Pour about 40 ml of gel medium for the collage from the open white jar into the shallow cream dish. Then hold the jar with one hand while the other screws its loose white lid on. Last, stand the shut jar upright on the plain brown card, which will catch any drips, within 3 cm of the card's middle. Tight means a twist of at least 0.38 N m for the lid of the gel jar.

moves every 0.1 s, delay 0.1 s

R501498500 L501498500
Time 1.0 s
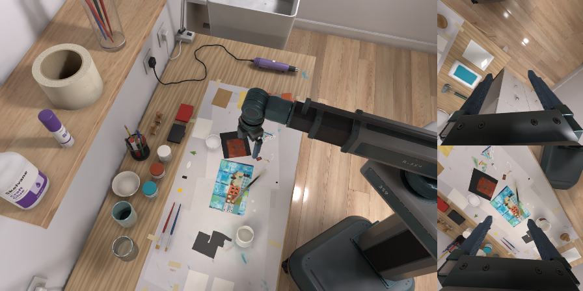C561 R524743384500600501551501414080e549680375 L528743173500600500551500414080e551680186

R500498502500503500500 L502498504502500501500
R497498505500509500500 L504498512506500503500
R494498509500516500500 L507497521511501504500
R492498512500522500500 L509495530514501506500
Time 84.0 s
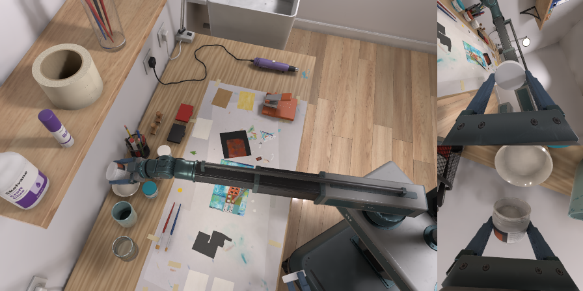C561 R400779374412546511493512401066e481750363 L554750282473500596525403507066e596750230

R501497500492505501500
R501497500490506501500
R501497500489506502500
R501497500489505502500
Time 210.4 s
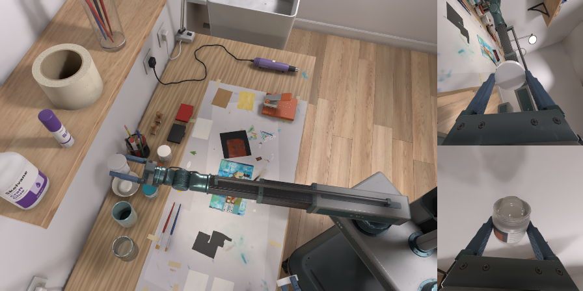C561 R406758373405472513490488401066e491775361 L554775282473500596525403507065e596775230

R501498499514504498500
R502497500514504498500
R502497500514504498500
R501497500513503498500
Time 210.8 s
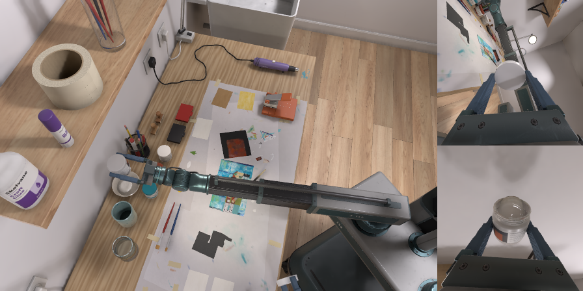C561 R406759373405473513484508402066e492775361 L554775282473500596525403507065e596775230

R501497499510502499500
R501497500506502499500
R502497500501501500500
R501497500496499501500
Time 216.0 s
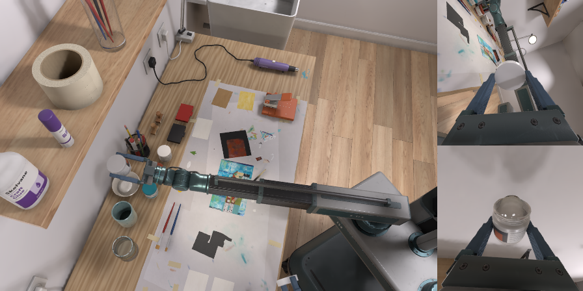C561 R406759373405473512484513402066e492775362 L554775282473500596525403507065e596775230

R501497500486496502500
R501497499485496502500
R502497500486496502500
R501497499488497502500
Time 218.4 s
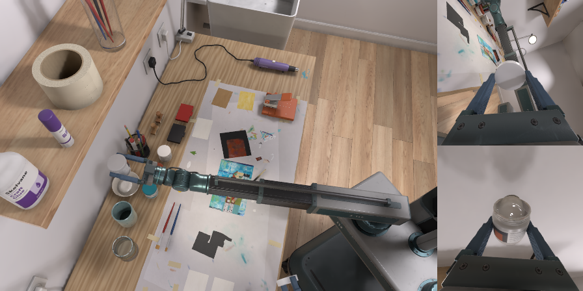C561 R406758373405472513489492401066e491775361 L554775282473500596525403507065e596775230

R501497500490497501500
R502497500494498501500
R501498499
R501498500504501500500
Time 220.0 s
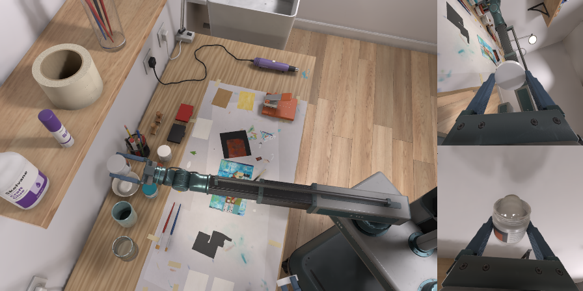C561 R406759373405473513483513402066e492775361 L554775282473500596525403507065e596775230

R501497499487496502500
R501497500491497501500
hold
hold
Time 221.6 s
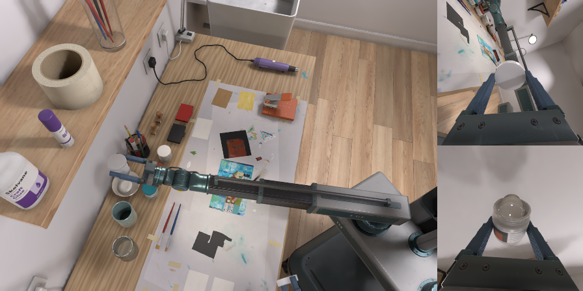C561 R406758373405472512490488401066e492775362 L554775282473500596525403507065e596775230

R501498500513504498500
R501497499514504498500
R502497499515504498500
R501497499513504499500
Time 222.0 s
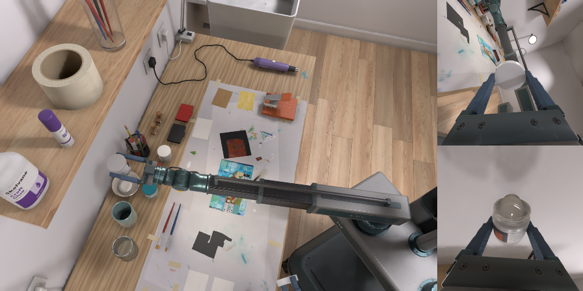C561 R406759373405473512485508402066e492775361 L554775282473500596525403507065e596775230

R501497500510503499500
hold
hold
R502497500497499501500
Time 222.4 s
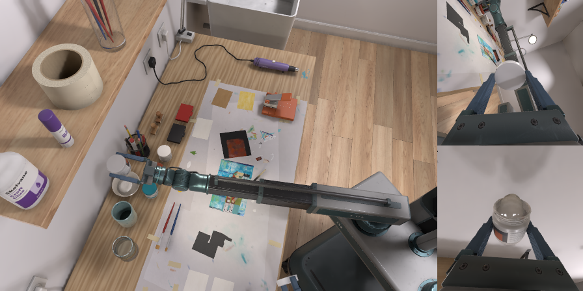C561 R406758373405472513482517403066e491775361 L554775282473500596525403507065e596775230

R502497500493498501500
R501498500489497501500
R501498499486496502500
R501497499485496502500
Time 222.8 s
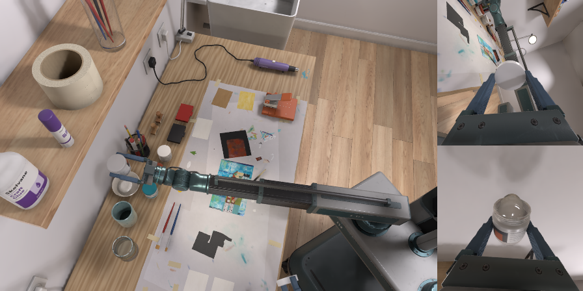C561 R406759373405473513486503401066e491775361 L554775282473500596525403507065e596775230

R502497500486496502500
R501497500488496502500
R501497500490497502500
R501497500494499501500
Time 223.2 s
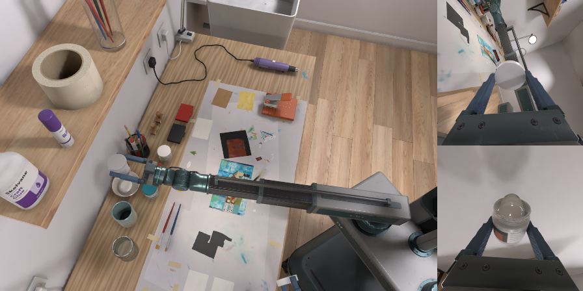C561 R406758373405472512491485402066e491775362 L554775282473500596525403507065e596775230

hold
R502498499504501499500
R501498499508502499500
R501497500511503499500
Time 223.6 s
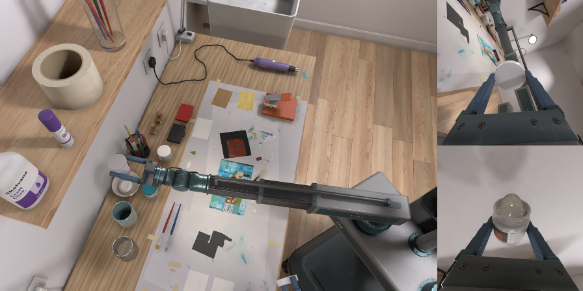C561 R406758373405473513490488401066e492775361 L554775282473500596525403507065e596775230

R501497500513504498500
R502498500515504498500
R502498499515504498500
R501497500513503498500
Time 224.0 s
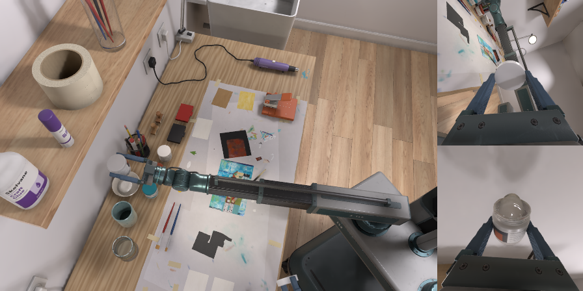C561 R406759373405473513485508402066e492775361 L554775282473500596525403507065e596775230

R501497500510503499500
hold
hold
R501497499497499501500
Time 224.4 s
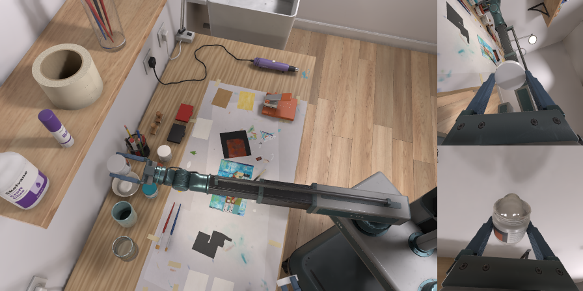C561 R406758373405472513482517403066e492775361 L554775282473500596525403507065e596775230

R501498499493498501500
R501498500489497501500
R501497500486496502500
R501497500485496502500
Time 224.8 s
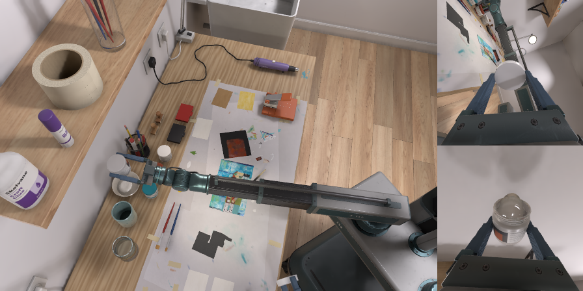C561 R406758373405472513486503401066e491775361 L554775282473500596525403507065e596775230

R502497500485496502500
R502497499487496502500
R501497500490497502500
R501497500
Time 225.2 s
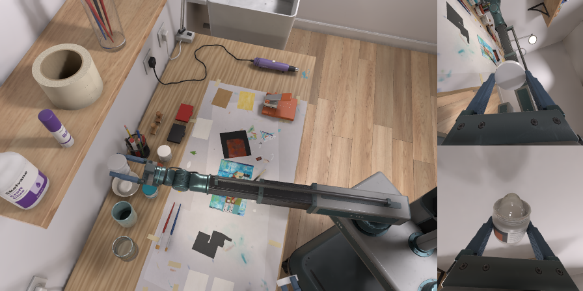C561 R406758373405472513491484402066e491775361 L554775282473500596525403507065e596775230

hold
R502498499504501499500
R501498499508502499500
R501498500511503499500
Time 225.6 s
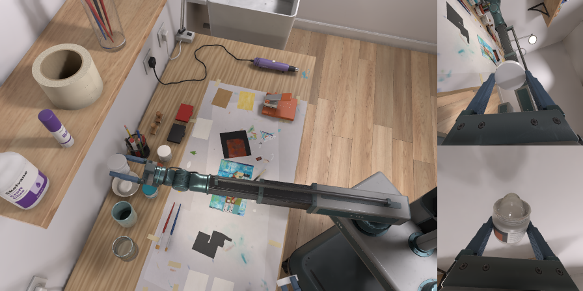C561 R406758373405472513490488401066e492775361 L554775282473500596525403507065e596775230

R501497500513504498500
R502497500515504498500
R501497499515504498500
R501497500513503498500
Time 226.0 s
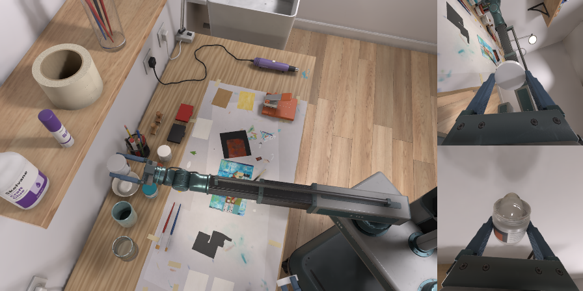C561 R406758373405472513484509402066e492775361 L554775282473500596525403507065e596775230

R501498500510503499500
hold
hold
R501497499497499501500
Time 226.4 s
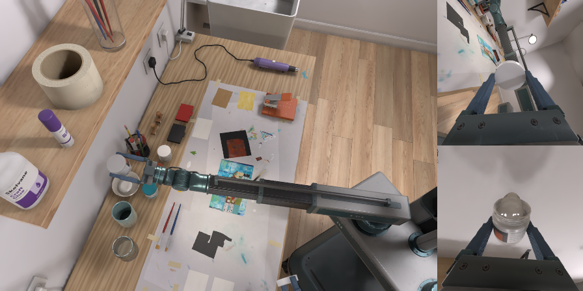C561 R406759373405473513482517403066e491775361 L554775282473500596525403507065e596775230

R501497499493498501500
R502497500489497502500
R502498500487496502500
R501498500491497501500
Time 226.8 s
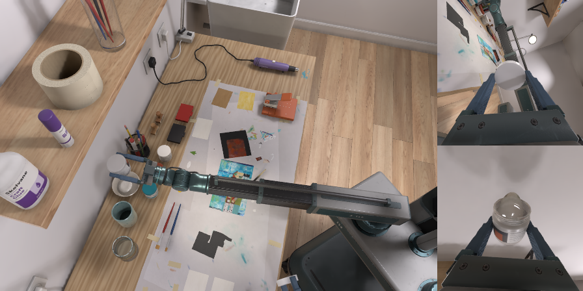C561 R406758373405472513486504401066e492775361 L554775282473500596525403507065e596775230

hold
hold
R502497500
hold
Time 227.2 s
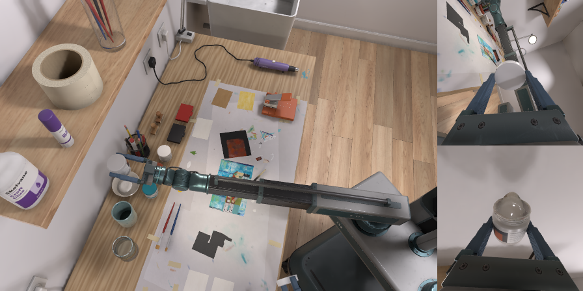C561 R406759373405473512487501401066e491775362 L554775282473500596525403507065e596775230

hold
hold
hold
R501497499494498501500
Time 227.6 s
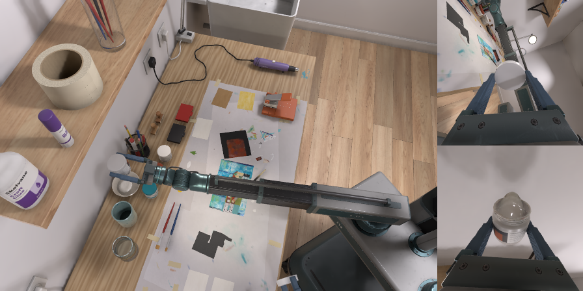C561 R406759373405473512487501401066e492775362 L554775282473500596525403507065e596775230

R501497499488497502500
R501497500487497502500
R501497500490497501500
hold
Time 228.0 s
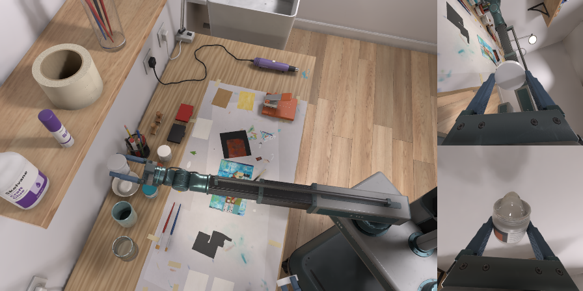C561 R406758373405472513491485402066e491775361 L554775282473500596525403507065e596775230

hold
R502497500503501500500
R502497500507502499500
R501498499511503498500
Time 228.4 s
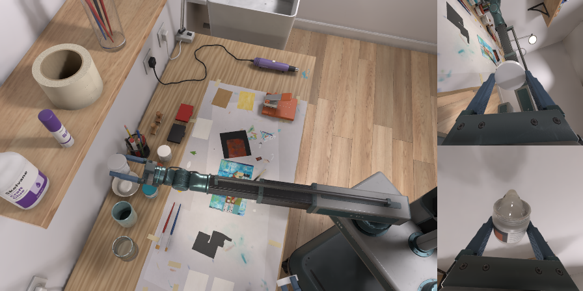C561 R406758373405472512491488401066e492775362 L554775282473500596525403507065e596775230

R501498499514504498500
R501497499515505498500
R501497500515504498500
R501497500512503498500
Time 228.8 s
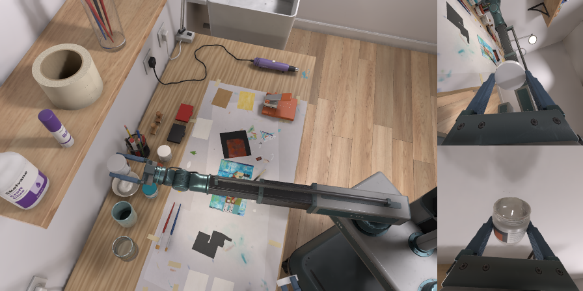C561 R406758373405472513485509402066e491775361 L554775282473500596525403507065e596775230

R502497500510503499500
hold
hold
R501498500496499500500
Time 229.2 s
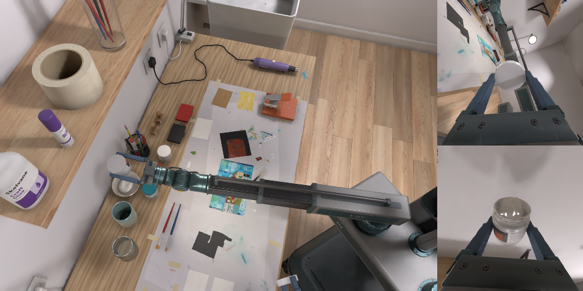C561 R406758373405472513482518403066e492775361 L554775282473500596525403507065e596775230

R501498500492498501500
R501497500489497502500
R501497500487496502500
R501497500486496502500
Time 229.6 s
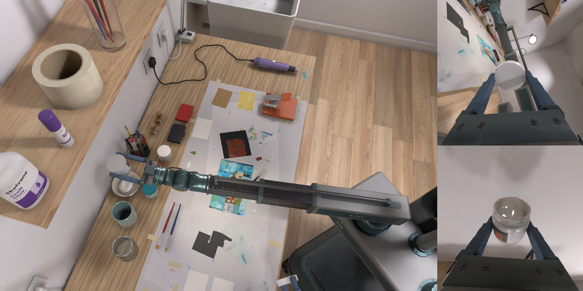C561 R406758373405472513486503401066e491775361 L554775282473500596525403507065e596775230

R501498500485496502500
R501497499487496502500
R502497499490497501500
R502497500495498501500
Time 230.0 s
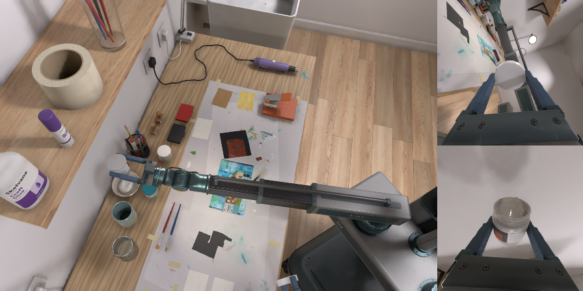C561 R406758373405472513491485402066e491775361 L554775282473500596525403507065e596775230

hold
R501498500504501500500
R501498500507503499500
R501498500511503499500
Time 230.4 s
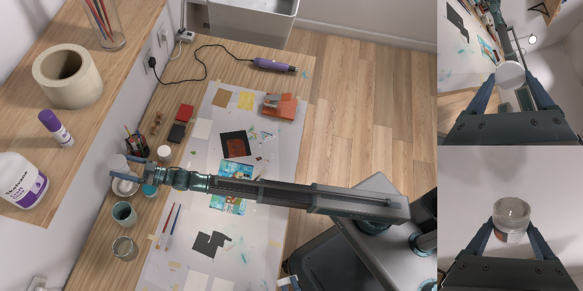C561 R406758373405472513490488401066e491775361 L554775282473500596525403507065e596775230

R501497499514504498500
R501497500515504498500
R501497499514504498500
R502498500513504498500
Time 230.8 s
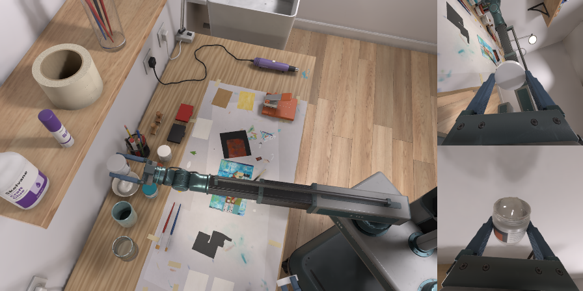C561 R406758373405472513485508402066e491775361 L554775282473500596525403507065e596775230

R502498499510503499500
R501497500506501499500
R501497500501500500500
R501497500496499501500
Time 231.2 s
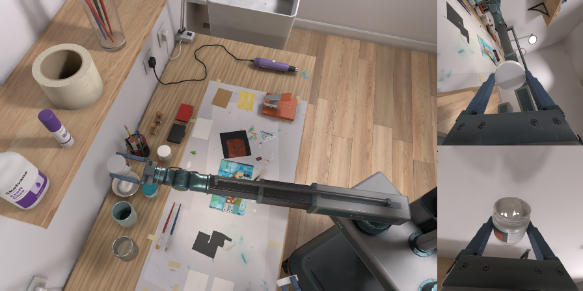C561 R406759373405473512482518403066e491775362 L554775282473500596525403507065e596775230

R502497499492498501500
R501497500489497502500
R501498500487496502500
R501498500486496502500
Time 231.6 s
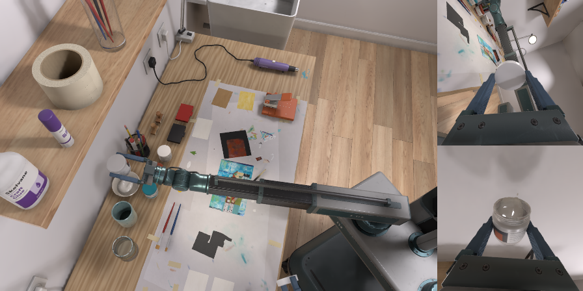C561 R406758373405472513486503401066e491775361 L554775282473500596525403507065e596775230

R502498500486496502500
R502497499487496502500
R501497499490497502500
R501497500494499501500
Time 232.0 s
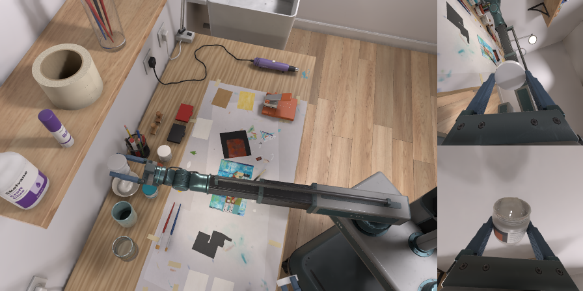C561 R406758373405472512492485402066e492775361 L554775282473500596525403507065e596775230

R501498500499500500500
R501498500504501499500
R501497500507502499500
R501497500511503499500
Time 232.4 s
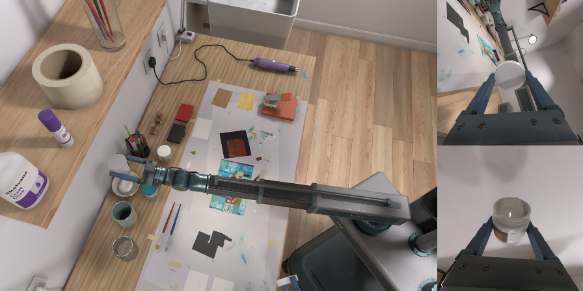C561 R406759373405473513490488401066e491775361 L554775282473500596525403507065e596775230

R502497499514504498500
R502497500515504498500
R501497499514504498500
R501498500512504498500
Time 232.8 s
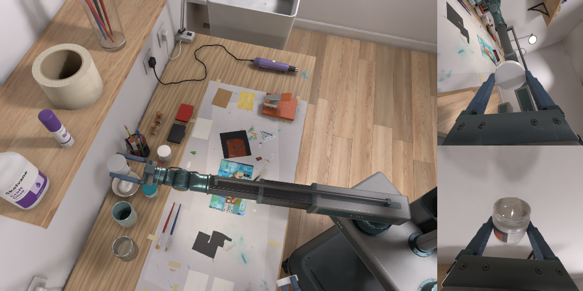C561 R406758373405472513485508402066e491775361 L554775282473500596525403507065e596775230

R501498499510503499500
R502497500506501499500
R501497500502500500500
R501497500497499501500
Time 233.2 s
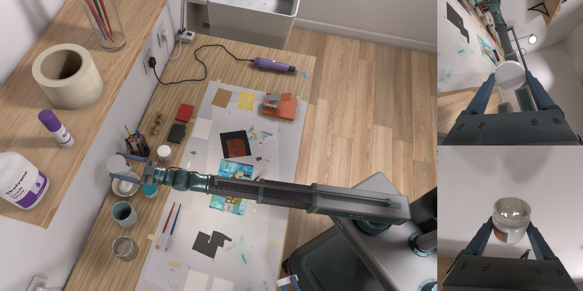C561 R406758373405473512482518403066e492775362 L554775282473500596525403507065e596775230

R501497500492498501500
R502498500488497502500
R502498499487497502500
R501497499492497501500
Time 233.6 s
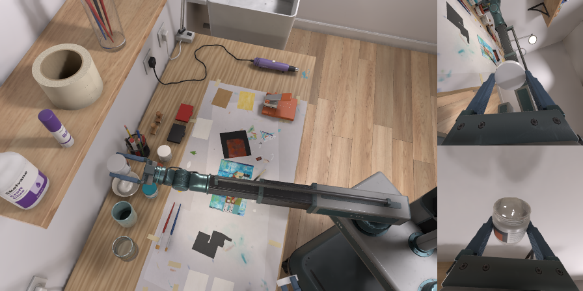C561 R406758373405473513486503401066e492775361 L554775282473500596525403507065e596775230

hold
R501497501499500500500
hold
R502497499500500500500
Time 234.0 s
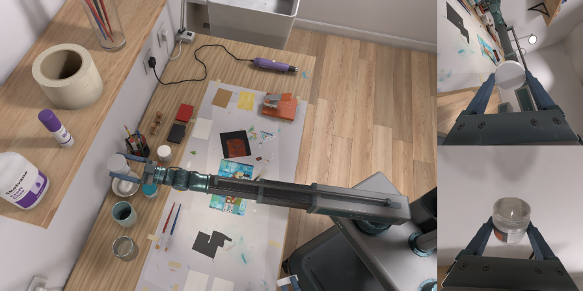C561 R406758373405472513487500401066e491775361 L554775282473500596525403507065e596775230

hold
hold
R501498500
hold
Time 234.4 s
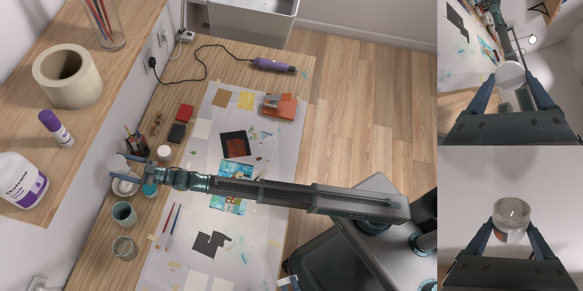C561 R406758373405472513487500401066e492775361 L554775282473500596525403507065e596775230

hold
hold
R507466497502500515500
R511445495503500526500
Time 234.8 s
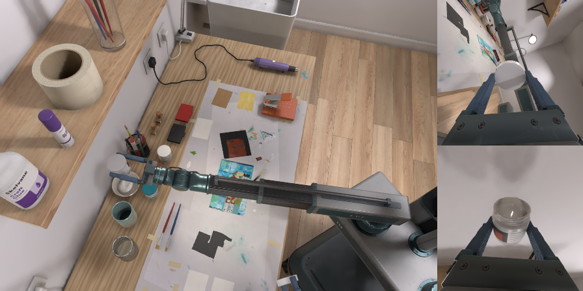C561 R407754373407466512487500401066e491775361 L554775282473500596525403507065e596775230

R503484496501500506500
R494531499498500484500
R500507500500500495500
R508465499502500516500
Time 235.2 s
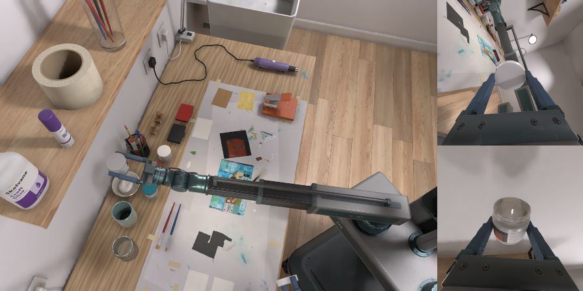C561 R407753372407464512487501401066e491775361 L554775282473500596525403507065e596775230

R503488500500500505500
R495530500498500484500
R500507500500500495500
R508465499502500516500
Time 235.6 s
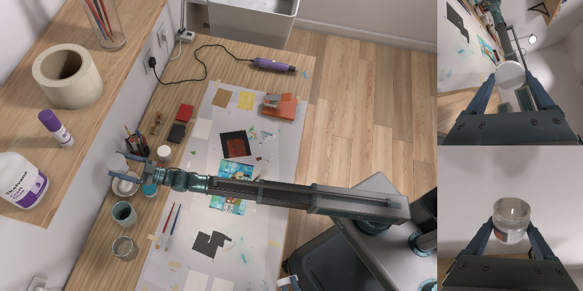C561 R407753372407464512487501401066e491775361 L554775282473500596525403507065e596775230

R503488500500500505500
R495530500498500484500
R500506499500500496500
R508465499502500516500
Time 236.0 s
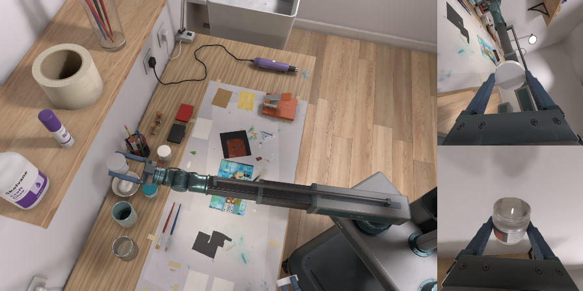C561 R407753372407464512487501401066e491775361 L554775282473500596525403507065e596775230

R503488500500500505500
R495531501498500484500
R500507500500500495500
R509465499502500516500
